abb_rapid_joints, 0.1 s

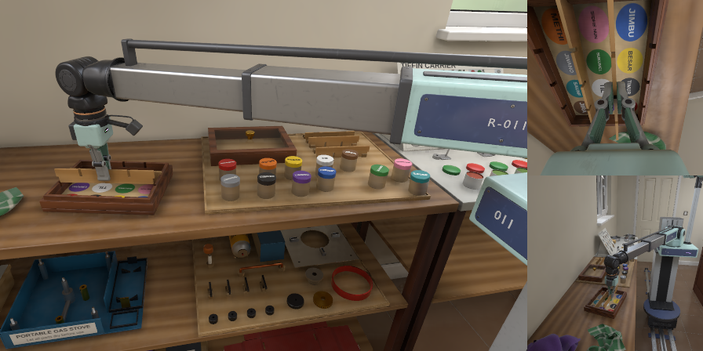R joints 34 87 216 252 -1 -88 -20, 813 -521 71, -2 -1 -100, 24 97 -2, 4. Torso joints 675. Base. Camera 641 278 487, -23 -84 -49, -97 24 4
MoveAbsJ [34.0,87.1,216.1,252.0,-1.2,-87.9,-19.8], vmax, fine, tool0;
g_MoveTo 4.1;
Set_torso [675.3];
Set_base [0.0,0.0,0.0];

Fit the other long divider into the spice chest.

MoveAbsJ [34.0,86.2,216.3,252.1,-1.3,-86.9,-19.8], vmax, fine, tool0;
g_MoveTo 0.0;
